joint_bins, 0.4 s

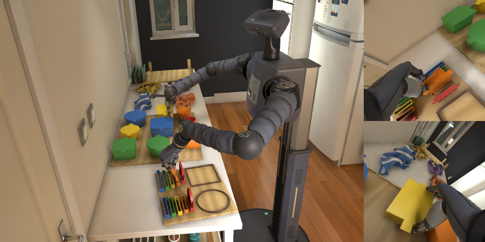R joints 51 62 -69 90 31 -101 121, 492 -531 70, 0 -19 -98, -5 -98 19, 96, tips 14 -11 123, 22 108 123, 5 103 126, -14 99 122, -28 101 104. L joints 78 50 -95 110 56 -60 68, 525 163 112, -16 -13 -98, -99 6 16, 0, tips 15 -41 124, 22 -54 125, 7 -52 125, -10 -42 56, -22 -41 51. Torso joints 782. Base. Camera 564 1279 894, -7 -89 -45, -99 11 -5

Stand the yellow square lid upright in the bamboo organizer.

142 136 127 144 135 113 124 232 130 128 128 128 128 128 127 127 129 128 127 128 128 128 128 117 137 125 160 70 113 168 0 128 128 128 128 128 128 128 128 128 128 128 128 128 128 128 128 128 128 128
